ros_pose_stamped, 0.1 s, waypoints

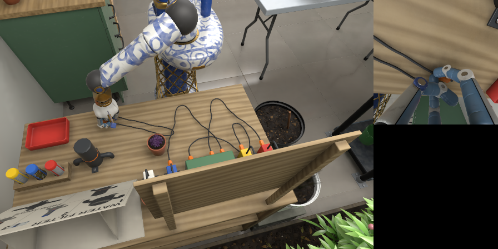R 388 -387 12, -4 -13 -99, -28 -95 14, 12, tips 0 28 101, 7 0 139, -8 0 140. Base. Camera 955 -206 818, -51 13 -85, 25 97 0
pose: {position: {x: 0.3883, y: -0.3870, z: 0.0121}, orientation: {x: 0.987, y: -0.144, z: -0.011, w: 0.067}}
gripper: {position: 0.0120}
thumb: {thumb_x: 0.0000, thumb_y: 0.0276, thumb_z: 0.1005}
index: {index_x: 0.0069, index_y: 0.0000, index_z: 0.1395}
middle: {middle_x: -0.0076, middle_y: -0.0001, middle_z: 0.1396}
base: {forward: 0.0000, left: 0.0000, turn_left: 0.000}

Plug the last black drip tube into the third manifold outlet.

pose: {position: {x: 0.3884, y: -0.3864, z: 0.0273}, orientation: {x: 0.989, y: -0.145, z: -0.003, w: 0.029}}
thumb: {thumb_x: 0.0000, thumb_y: 0.0277, thumb_z: 0.1004}
index: {index_x: -0.0067, index_y: -0.0012, index_z: 0.1317}
middle: {middle_x: 0.0062, middle_y: -0.0016, middle_z: 0.1315}
